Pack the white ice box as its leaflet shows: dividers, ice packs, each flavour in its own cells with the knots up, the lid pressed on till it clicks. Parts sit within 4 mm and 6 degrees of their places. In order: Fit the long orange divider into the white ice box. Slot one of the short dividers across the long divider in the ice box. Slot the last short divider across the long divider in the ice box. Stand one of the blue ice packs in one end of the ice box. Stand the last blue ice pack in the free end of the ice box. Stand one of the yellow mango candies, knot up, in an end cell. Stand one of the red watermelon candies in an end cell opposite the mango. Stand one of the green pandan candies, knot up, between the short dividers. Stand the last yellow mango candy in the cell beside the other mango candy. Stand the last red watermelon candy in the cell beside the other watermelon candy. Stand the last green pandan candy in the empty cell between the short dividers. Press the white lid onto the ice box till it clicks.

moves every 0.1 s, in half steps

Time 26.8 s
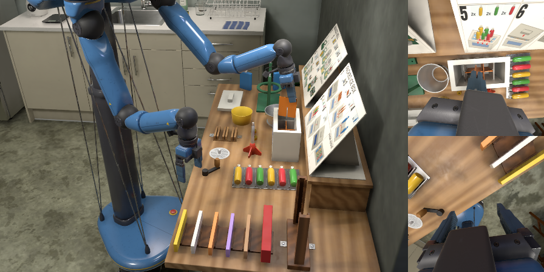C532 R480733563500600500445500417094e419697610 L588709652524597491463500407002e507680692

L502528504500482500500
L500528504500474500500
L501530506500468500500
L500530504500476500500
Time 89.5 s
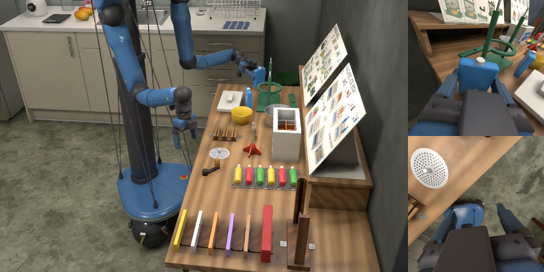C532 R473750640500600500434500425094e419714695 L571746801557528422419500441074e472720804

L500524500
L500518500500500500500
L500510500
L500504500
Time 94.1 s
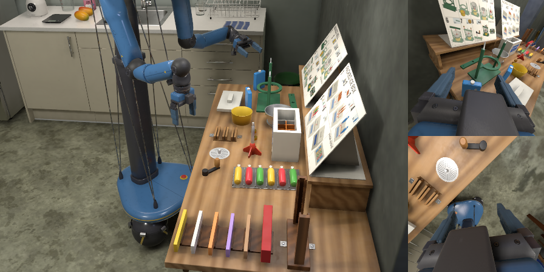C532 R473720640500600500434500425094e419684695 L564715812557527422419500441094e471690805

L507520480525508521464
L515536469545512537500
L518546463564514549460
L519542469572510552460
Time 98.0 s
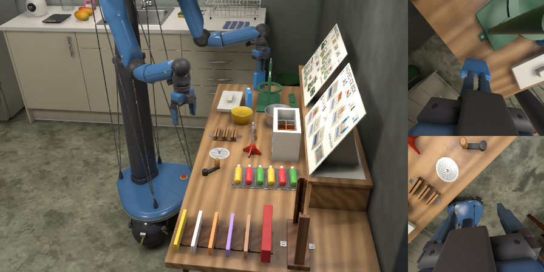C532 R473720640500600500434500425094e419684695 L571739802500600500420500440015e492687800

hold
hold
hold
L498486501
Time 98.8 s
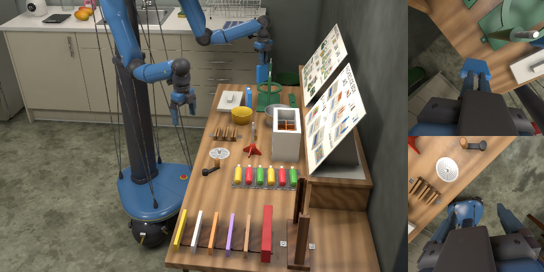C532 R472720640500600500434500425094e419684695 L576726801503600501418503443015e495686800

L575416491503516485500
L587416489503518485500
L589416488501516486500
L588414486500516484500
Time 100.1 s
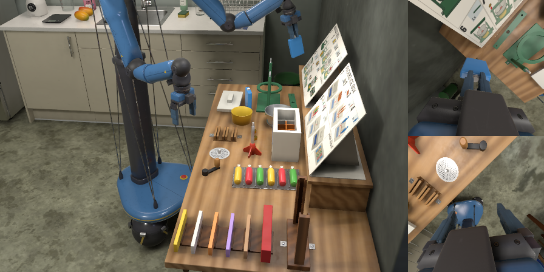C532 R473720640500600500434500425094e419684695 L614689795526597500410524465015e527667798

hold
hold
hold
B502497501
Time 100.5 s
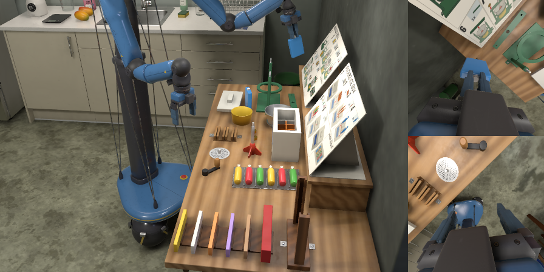C532 R473720640500600500434500425094e419684695 L614689795526597499409524466015e527667798

B505491502
B508484503
B511477504
B515471505
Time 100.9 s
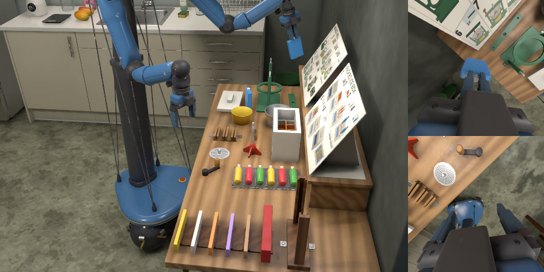C532 R472719633500600500435500424094e418684688 L612689790526597499410524465015e525667792

B518466506
B520461507
B522456508
B525452509
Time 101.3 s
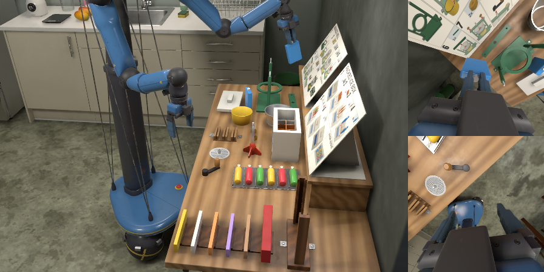C532 R470719614500600500437500422094e415684669 L607689774526597500410524463015e520667776

B527448510
B529444510
B530442510
B532440511
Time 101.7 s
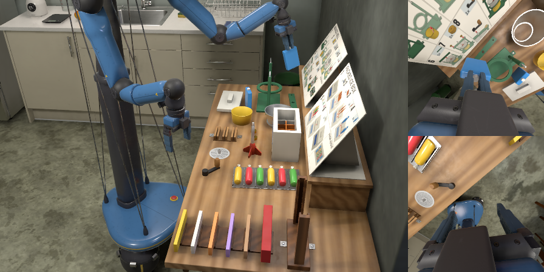C532 R469720588500600500439500421094e412684642 L600689752526597501412524460015e514667752

B532439512
B532438512
B532438511
B532438511
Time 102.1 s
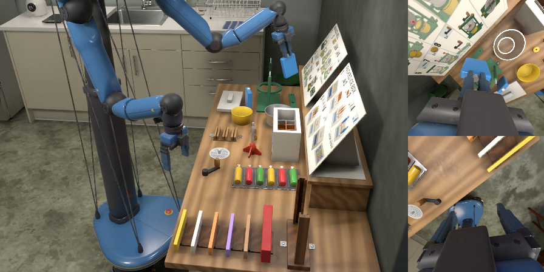C532 R468720559500600500442500418094e409684612 L593689728526597502413524457015e507667725

B532440511
B531442511
B529445510
B527448510
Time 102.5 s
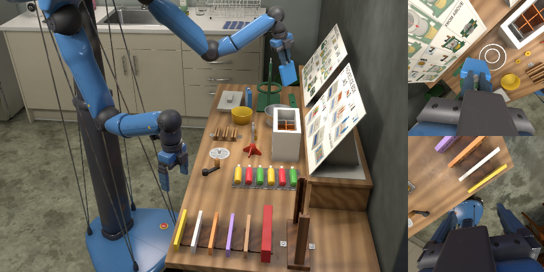C532 R469720533500600500445500417094e408684583 L588689705526597503415524454015e502667699

B525452509
B522456508
B520461507
B517466506
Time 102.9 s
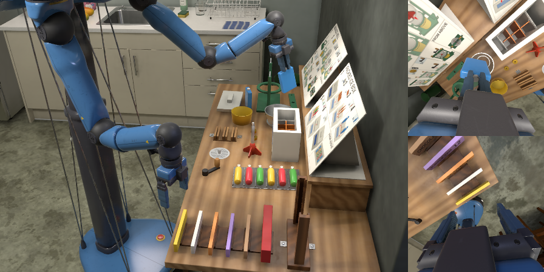C532 R469720513500600500447500415094e408684561 L585689689526597504416524452015e499667680

B515472505
B511478504
B508484503
B505490502
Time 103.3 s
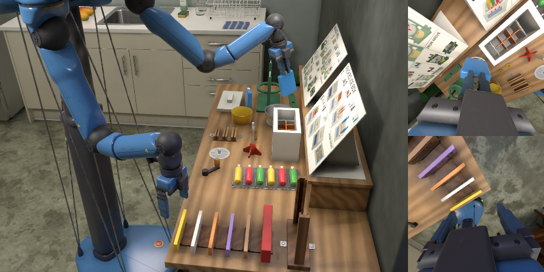C532 R470720504500600500448500415094e408684550 L583689681526597504416524451015e497667670

hold
hold
hold
hold
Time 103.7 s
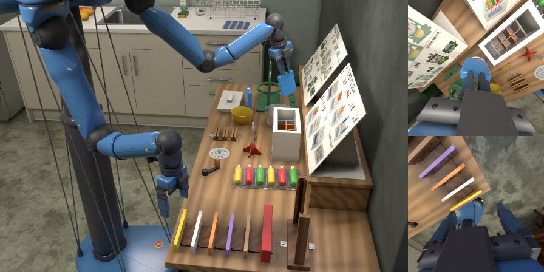C532 R470719505500600500448500415094e408684549 L583689682526597504416524451015e497667669

hold
hold
L499498487500510504500
L502502478500524509500
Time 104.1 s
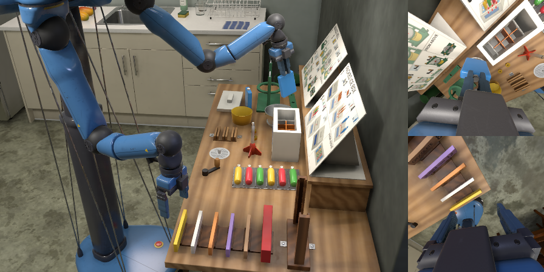C532 R470720504500600500448500415094e408684549 L583689679523597502413522456015e497666669

L505506463501542515500
L507512450504560523500
L505526447506566527500
L504538452505562522500
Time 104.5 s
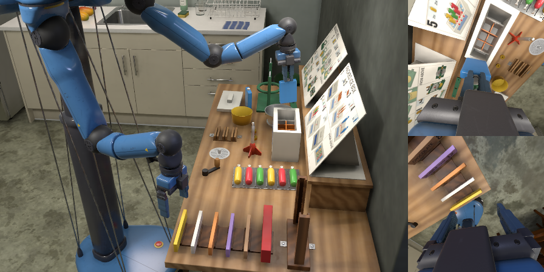C532 R470720504500600500448500415094e408684549 L585694669506600499400506498015e504660665

L501536468504544516500
L498526483504524507500
L499512494501510502500
hold
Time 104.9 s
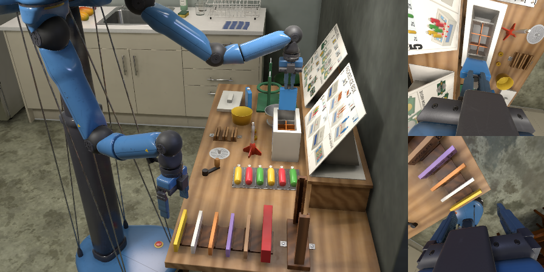C532 R470720504500600500448500415094e408684549 L585700665500600500401500515015e507657663

L499496503500500500500
hold
hold
L499506503500498500500
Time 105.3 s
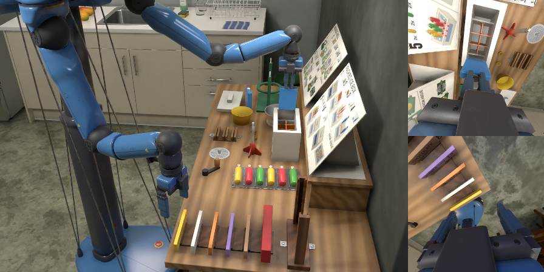C532 R470720504500600500448500415094e408684549 L585700666500600500401500515015e507657663

L498514505498496501500
L498524505
L500532504
L497540504
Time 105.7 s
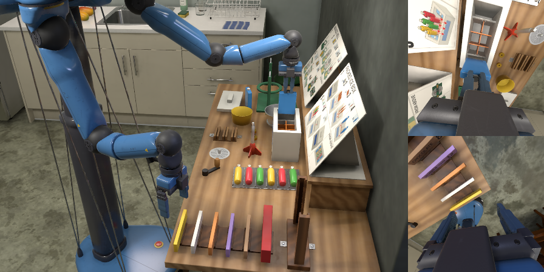C532 R470720504500600500448500415094e408684549 L585706667499600499401499514015e506658663

L499544503
L501546502
L500546500
L498554501
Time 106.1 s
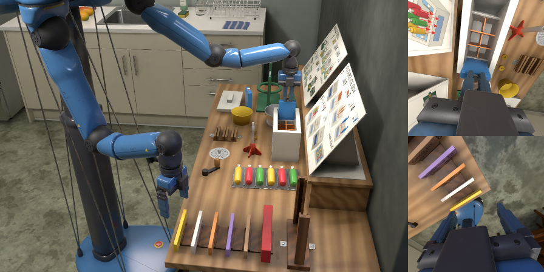C532 R470720504500600500448500415094e408684549 L585717667499600499401499514015e505659664

L498564501
L498566501
L500560500
L500544500
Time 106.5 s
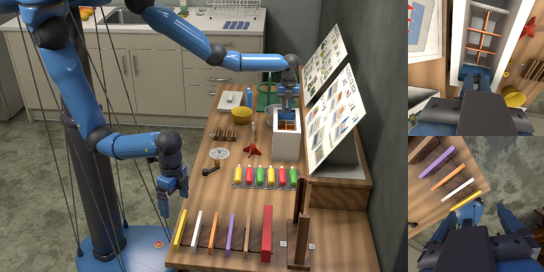C532 R470720504500600500448500415094e408684549 L585732667499600499401499514015e506658664

L500526500
L498512501
hold
hold
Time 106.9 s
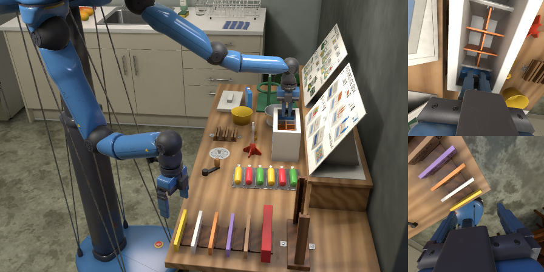C532 R470720504500600500448500415094e408684549 L585734667499600499401500514015e507656664

hold
hold
hold
L501498502
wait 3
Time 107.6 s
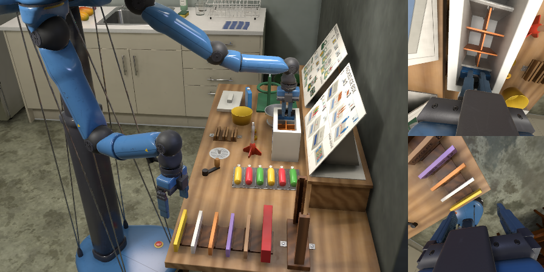C532 R470720504500600500448500415094e408684549 L585734667499600499401499514015e508656664

L501500502500500500510
L501500502500500500509
hold
hold
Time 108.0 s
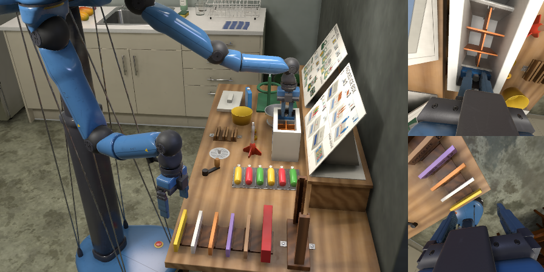C532 R470720504500600500448500415094e408684549 L585734667499600499401499514024e508656664

L498498501
hold
L499490498
L500474496
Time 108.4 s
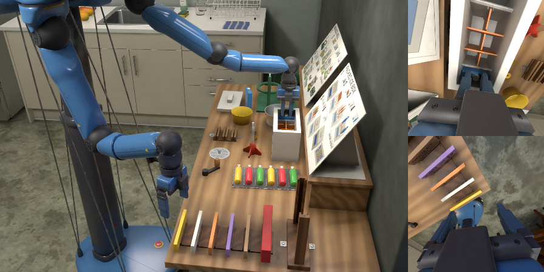C532 R470720504500600500448500415094e408684549 L585733667499600499401500514024e507656664

L495460496500498500500
L491448500500490500500
L484448525496474500503
L473464563494452501500
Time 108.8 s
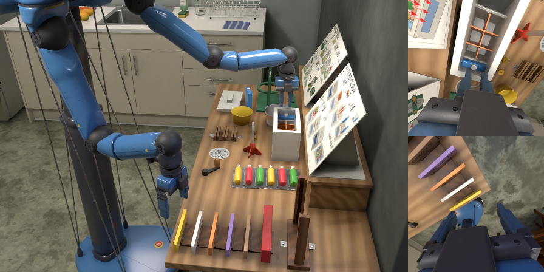C532 R470720504500600500448500415094e408684549 L582722671500600497400500499025e503661665

L462480594495434503505
L455490614497424504500
L451498623500422504503
L448502625502422504500
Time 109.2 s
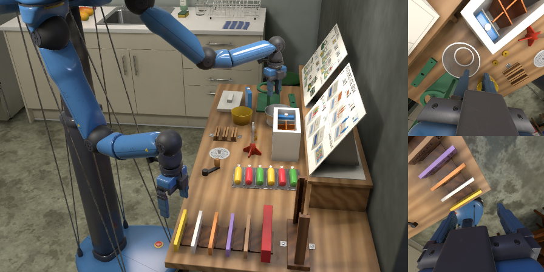C532 R470719504500600500448500415094e408684549 L572721696500600496417497444032e496666675

L447506623502422504500
L446510621504424503500
L447512620505426502500
L447518620504426503500
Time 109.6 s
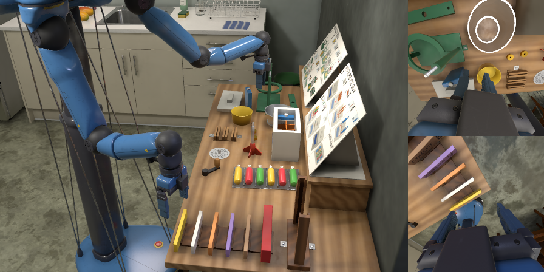C532 R470720504500600500448500415094e408684549 L560723723500600498462498407032e490668686

L446524614504430503503
L450524605503436501500
L461520583503450501500
L474514556503466501500
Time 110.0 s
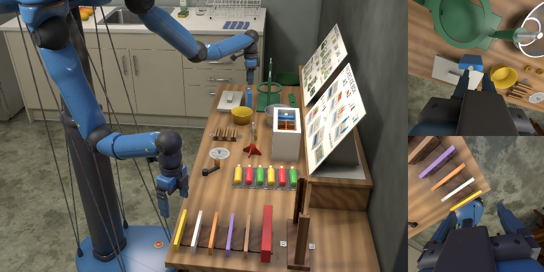C532 R470719504500600500448500415094e408684549 L550728744500600499505499400035e486666696

L486508528502482499503
L496502509502494499500
L500500500
hold
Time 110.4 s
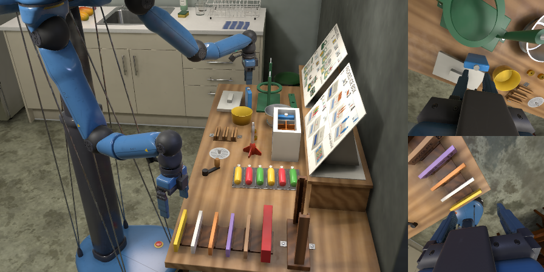C532 R470720504500600500448500415094e408684549 L549729746500600500511500401035e486666698

hold
hold
hold
L500508500
L500520500
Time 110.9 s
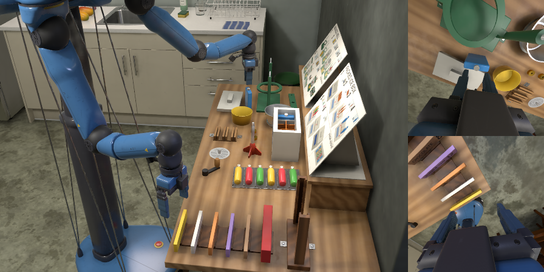C532 R470720504500600500448500415094e408684549 L549730746500600500510500401035e486666698

L501532502
L499540503
L498534501
L500524500
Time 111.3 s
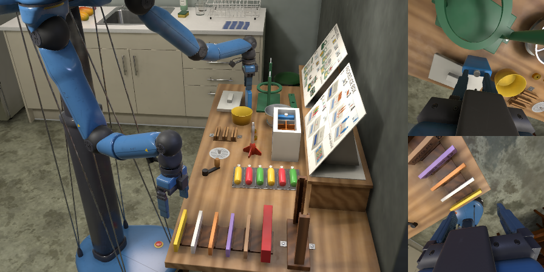C532 R470720504500600500448500415094e408684549 L549737747500600500510500401035e487665699

L500512500
hold
hold
L500498500500500500465
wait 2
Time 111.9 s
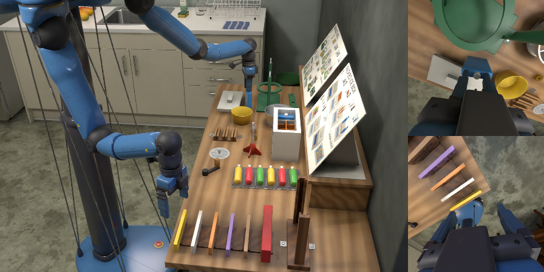C532 R470720504500600500448500415094e408684549 L549739747500600500510500401035e487664699

hold
hold
hold
hold
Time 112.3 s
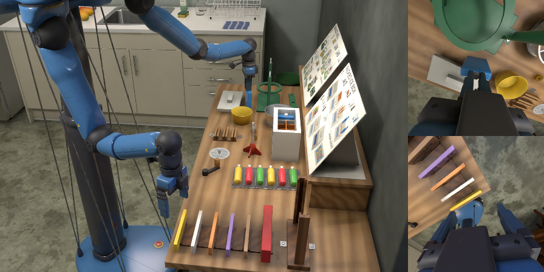C532 R470720504500600500448500415094e408684549 L549739747500600500510500401015e487664699

hold
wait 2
L500484500
L501468497
L506450483500506500500
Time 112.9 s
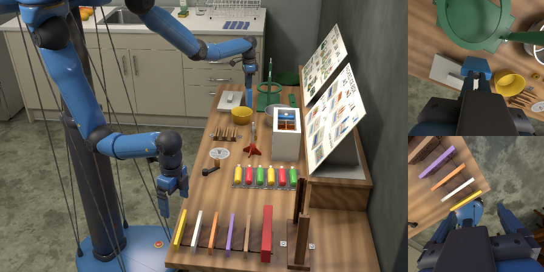C532 R470720504500600500448500415094e408684549 L550734746500600500510500400015e487665698

L515438465500514500500
L528430439500526500500
L539430417500538500500
L545434407498544501500
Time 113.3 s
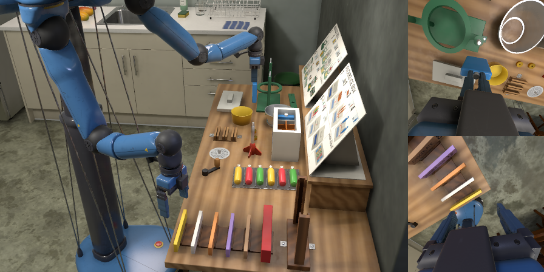C532 R470720504500600500448500415094e408684549 L557719731500600500487500401015e487668692

L549434402498548501500
L553434405500552500500
L554438407500552500500
L554442404500552500500
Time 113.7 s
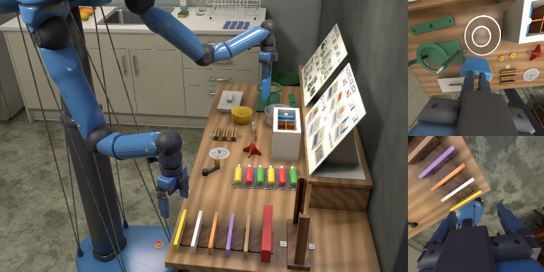C532 R470720504500600500448500415094e408684549 L568706710500600500450500414015e495666683

L555444401500554500500
L552450396499554498500
L548460392499552498500
L539472387500552500500
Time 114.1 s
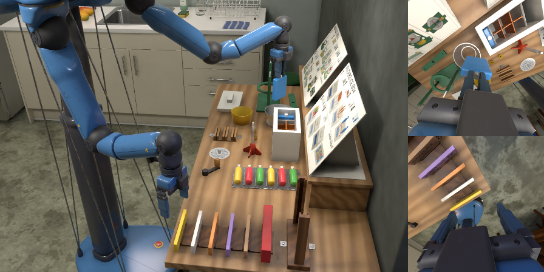C532 R470720504500600500448500415094e408684549 L580696686500600500419500441015e503660674

L528480382500552500500
L517490377499552498500
L507498375500552500500
L496506377498550501500
